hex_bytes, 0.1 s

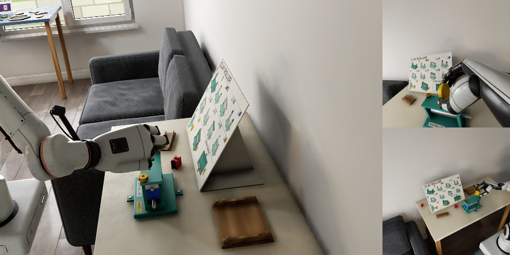R -172 533 965, 9 61 78, 97 -22 7, 45, tips 21 33 176, 34 99 178, 9 99 178, -14 60 80, -31 60 72. Base. Camera 730, -3 45 89, 100 8 0

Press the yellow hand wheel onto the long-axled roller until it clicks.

7087F875E7ED89B7C3C75800800800800800800800800800800800800800800800800800800
